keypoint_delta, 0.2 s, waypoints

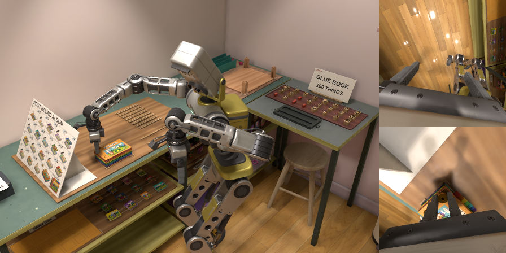R -471 1108 1544, 0 100 0, -22 0 98, 23. L -54 856 1065, 0 100 0, -25 0 97, 110. Base. Camera 1185, -1 54 84, 100 1 0

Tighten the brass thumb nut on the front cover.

R500500500482500507518500494 L500499500 B500500500
